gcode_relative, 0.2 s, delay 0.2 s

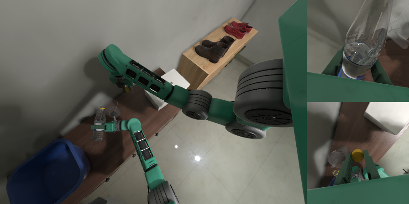R 460 -281 282, 0 0 -100, -98 -19 0, 30. L 596 -21 167, 94 33 -6, 6 -34 -94, 60. Base. Camera 218 -53 827, 12 -34 -93, -95 -33 0

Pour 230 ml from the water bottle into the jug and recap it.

T1 G91 G1 X0.0 Y0.0 Z0.0 A0.0 B0.0 C0.0 S22.3
T2 G91 G1 X-0.4 Y1.7 Z3.7 A4.3 B0.8 C0.0 S56.0
